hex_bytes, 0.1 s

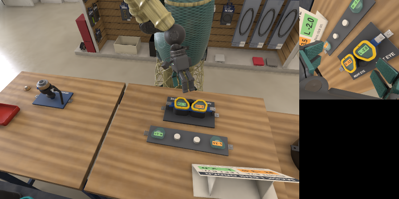R 117 587 565, 16 86 -49, -22 51 83, 112. Camera 758, -5 76 65, 100 6 0

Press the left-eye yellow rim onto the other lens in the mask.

8087EA7D984880E645000
